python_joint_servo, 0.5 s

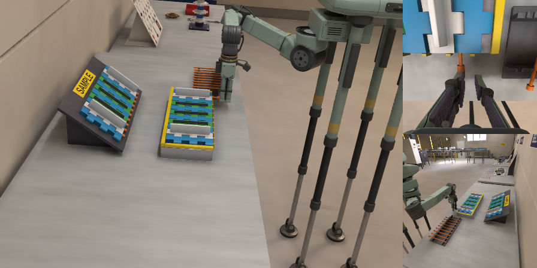R joints 42 103 -78 128 -72 92 -92, 559 147 48, 0 0 -100, -2 -100 0, 18. Torso joints 618. Base. Camera 717 1834 769, -4 -88 -47, -100 1 7
arm.servo_j([0.741, 1.791, -1.356, 2.232, -1.262, 1.600, -1.599])
arm.gripper.move(0.018)
torso.move(0.618)
base.move(0.000, 0.000, 0.000)

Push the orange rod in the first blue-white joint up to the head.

arm.servo_j([0.733, 1.787, -1.371, 2.178, -1.283, 1.607, -1.646])
